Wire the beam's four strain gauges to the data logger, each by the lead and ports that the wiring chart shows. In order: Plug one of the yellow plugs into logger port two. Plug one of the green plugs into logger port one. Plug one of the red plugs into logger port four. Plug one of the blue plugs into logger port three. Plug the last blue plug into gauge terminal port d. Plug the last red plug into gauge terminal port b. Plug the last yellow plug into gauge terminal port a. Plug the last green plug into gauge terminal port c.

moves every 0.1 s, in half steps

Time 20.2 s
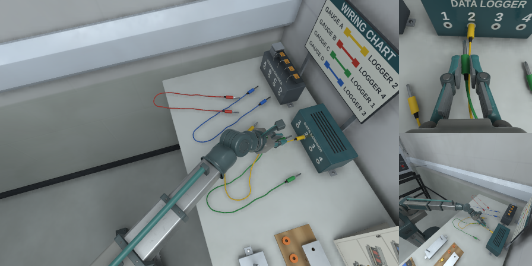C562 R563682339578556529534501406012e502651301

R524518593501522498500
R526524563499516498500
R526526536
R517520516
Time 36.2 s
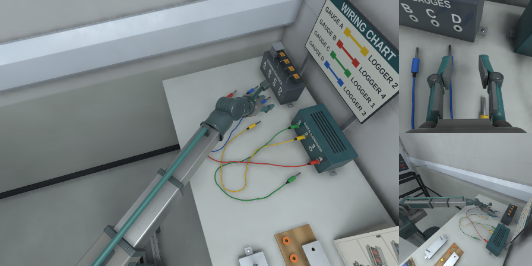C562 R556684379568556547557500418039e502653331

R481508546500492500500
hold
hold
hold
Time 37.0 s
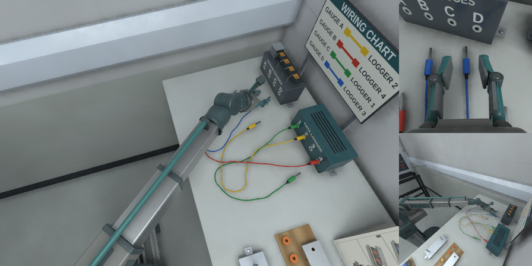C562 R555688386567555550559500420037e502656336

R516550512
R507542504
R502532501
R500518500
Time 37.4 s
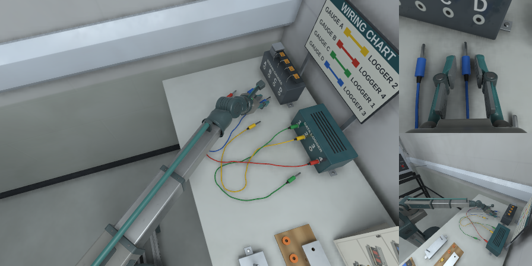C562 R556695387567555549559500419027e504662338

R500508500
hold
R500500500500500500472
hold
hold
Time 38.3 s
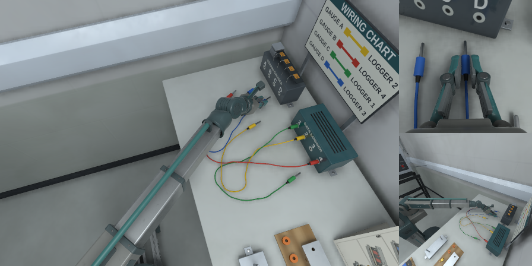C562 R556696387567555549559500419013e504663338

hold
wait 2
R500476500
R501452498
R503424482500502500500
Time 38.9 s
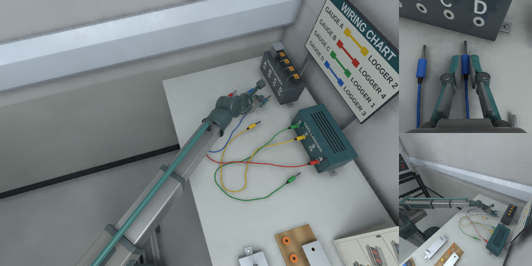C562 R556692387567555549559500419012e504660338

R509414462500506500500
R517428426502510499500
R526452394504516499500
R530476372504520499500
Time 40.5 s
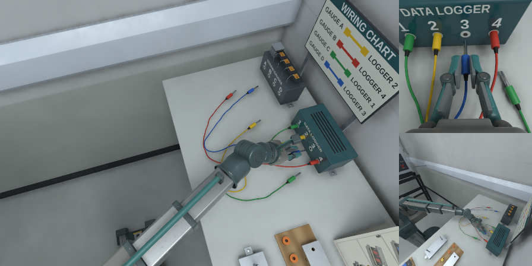C562 R575687326580555523528500404012e511656295

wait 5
R498498501
hold
hold
hold
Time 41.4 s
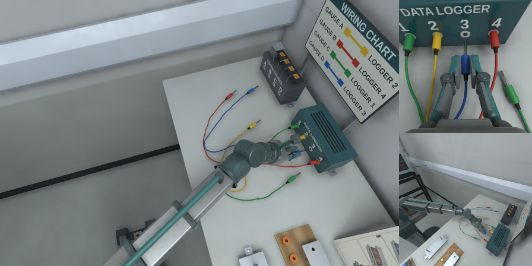C562 R575687326580555523527500404012e511655295

R511500503
R523502506501500498500
R532502509
R534502508
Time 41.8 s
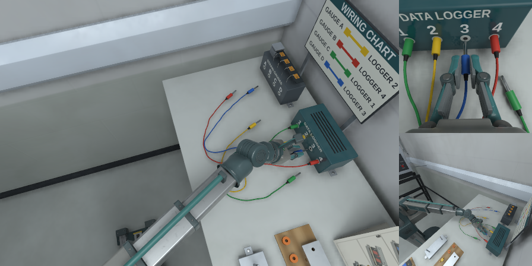C562 R577687326580555523527500404012e514656296

R534500508
R532500509
R527500506
R523500506
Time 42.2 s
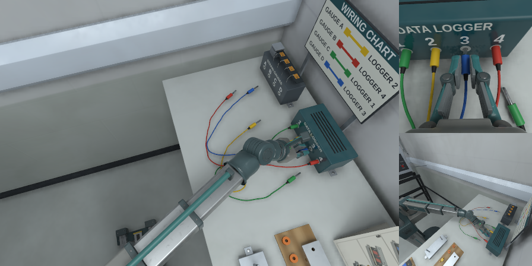C562 R583687328581555523527500404012e518656298

R521500506
R523500508
R525500507
R528502508
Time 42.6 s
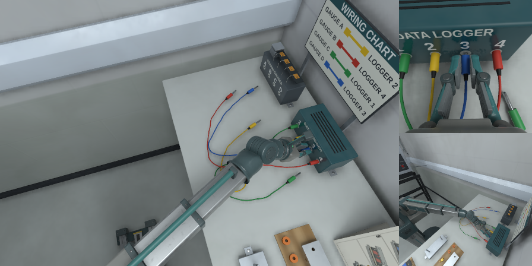C562 R584687328580555523527500404012e520656299

R525502507
R525502507
hold
R521502506
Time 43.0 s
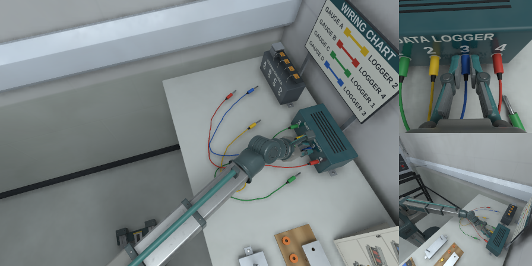C562 R586687329580555523527500404012e522656299

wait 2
R514502504
R507502502
R500502500
R496500499
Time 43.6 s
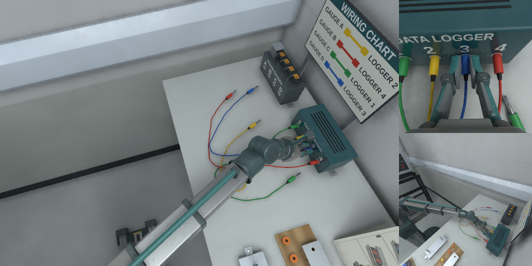C562 R586687329580555523528500404012e521656299

R495500497
hold
hold
R500500500500500500500
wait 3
R498500501500500500527
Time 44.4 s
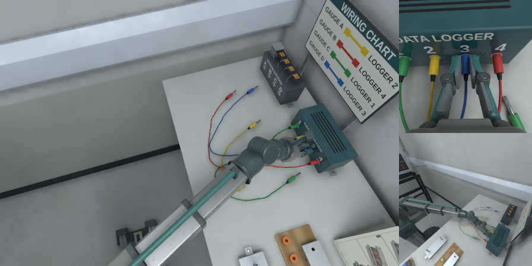C562 R586687328581554523528500404012e521656299

hold
hold
hold
hold
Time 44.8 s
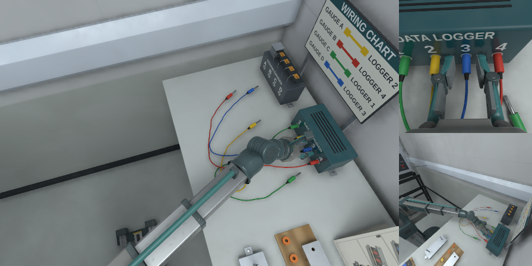C562 R585687329581554523528500404038e521656299

hold
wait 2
R496494499
R480478498
R462462505500498500500
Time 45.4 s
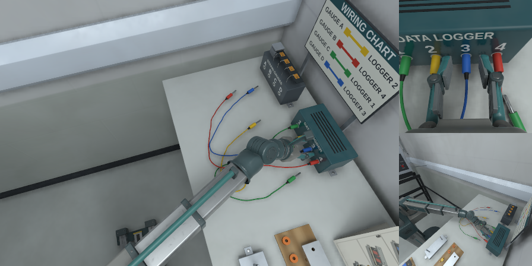C562 R584686328581554523528500404040e520655298

R442452530500494500500
R433454562500490500500
R433468594500486500500
R438484611502484499500
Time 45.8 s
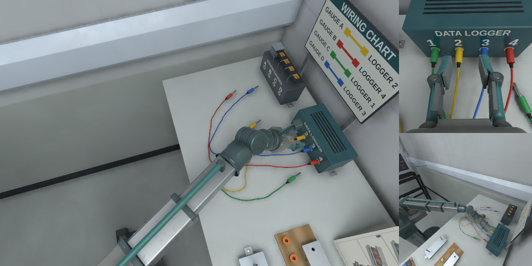C562 R574679337580554527532500405040e511649303

R441498621500482500500
R441506623500482500500
R441510623500482500500
R439514623500482500500
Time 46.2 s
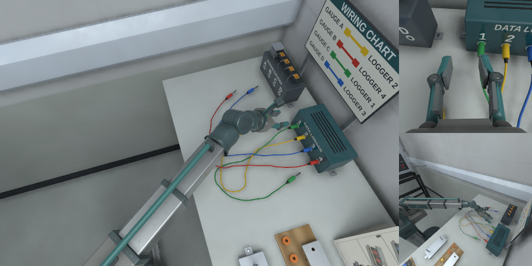C562 R565679355577554534541500409040e504649318

R441516623500482500500
R441518621500482500500
R441518621501482502500
R441518621499482502500
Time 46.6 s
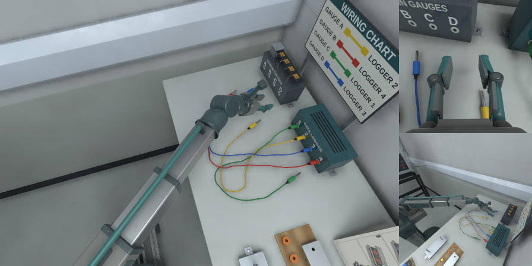C562 R553682378572554543551500414040e498652333

R446516617499484502500
R453516605498486501500
R462514581500490500500
R473510554500492500500
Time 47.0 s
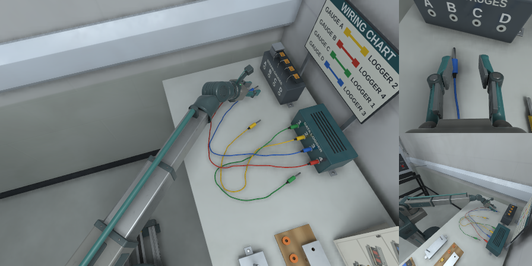C562 R545684395569555548557500418040e493653347

R484504530
hold
hold
hold
hold
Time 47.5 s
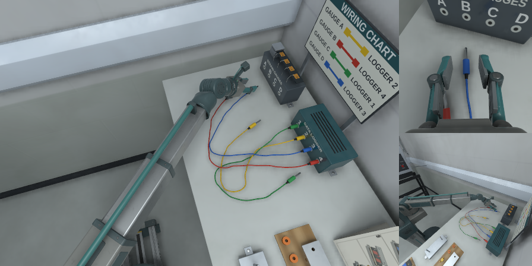C562 R543685400567555550559500420040e492654350

hold
hold
R502502499
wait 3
R507516504500500500488
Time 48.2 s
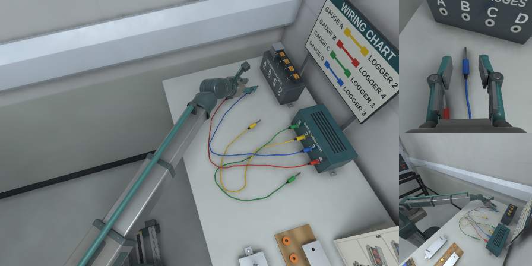C562 R543685400567555550559500420040e492654350

R514532510
R516546512
R511548509
R506540505
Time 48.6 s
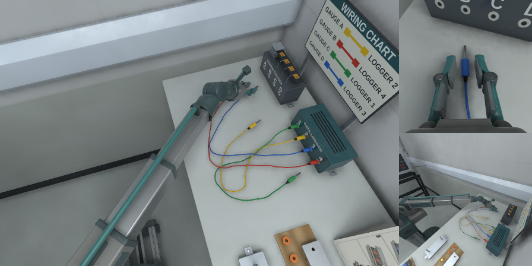C562 R545693401567555550559500420027e494660352

R501530502
R500518500
hold
hold
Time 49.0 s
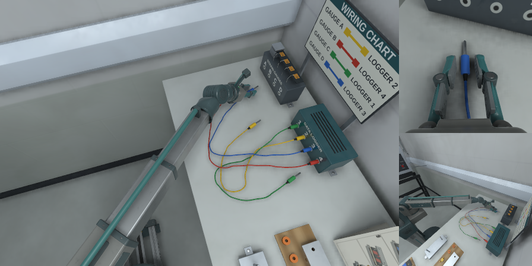C562 R545696402567555550559500420028e494663352

R500500500500500500472
hold
hold
hold
hold
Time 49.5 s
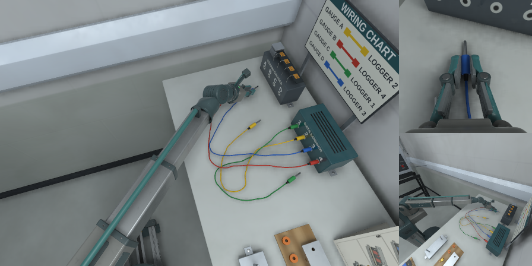C562 R545696402567555550559500420013e494663352

hold
hold
hold
R500476500
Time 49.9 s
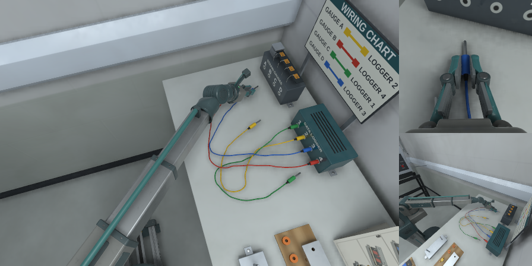C562 R545696402567555550559500420012e494663352

R501452498501502502500
R507430488501510502500
R515426473499518502500
R526446456500530500500
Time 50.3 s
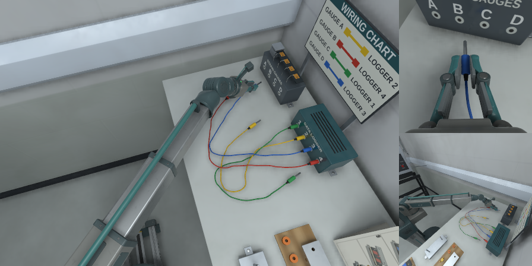C562 R547685399570556545554501416012e495654352

R535474443500538500500
R541500442502542499500
R542512447501538498500
R539522463499530498500
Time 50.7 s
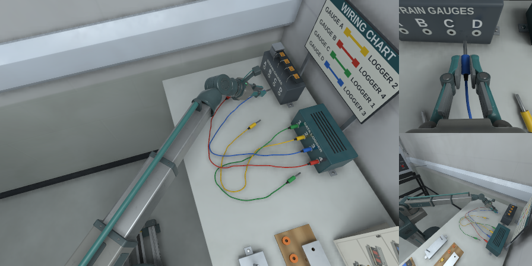C562 R554684390578555529534501406012e496652352

R533526479498520499500
R522522491
R512512498
R504504499500502500500
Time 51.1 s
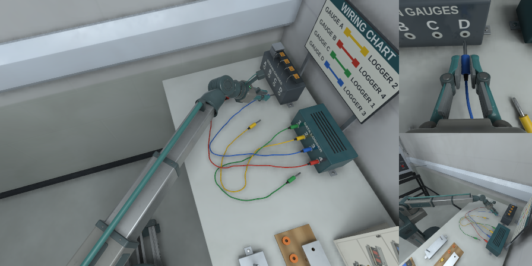C562 R557687388580555523528500404012e499656353

hold
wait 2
R511498503
R521500508499500498500
R532500509
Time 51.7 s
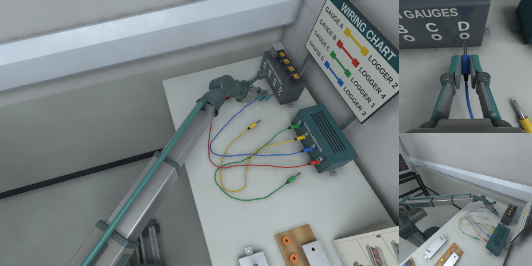C562 R559687388580555523527500404012e500656354

R535500510
R534500508
R532498509502500499500
R525500507
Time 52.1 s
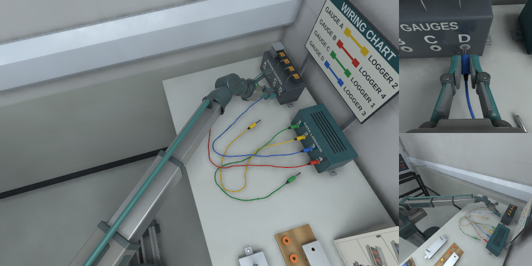C562 R564687390580555523527500404012e505656356

R523500508
R519500507
R523500508
R525500507
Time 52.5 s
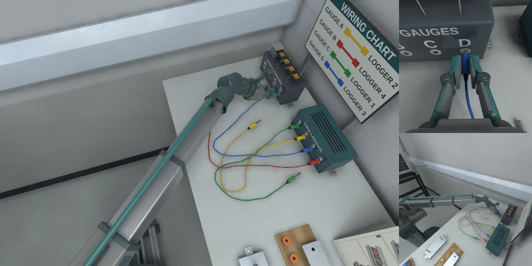C562 R566687390580555523527500404012e507656357

R530500508
R530500508
R528500508
hold
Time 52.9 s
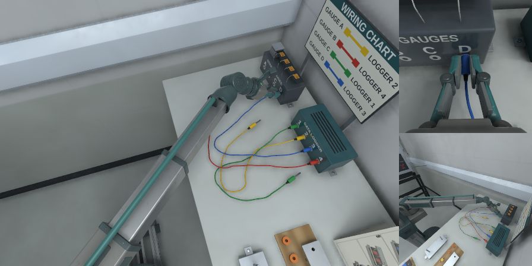C562 R568687391580555523527500404012e509656357

R521500506
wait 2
R507500502
R498500499
R495500497
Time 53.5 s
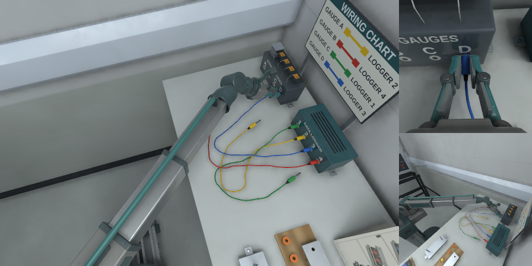C562 R568687391580555523527500404012e509656357

R495500497
hold
hold
R497500497500502500527
hold
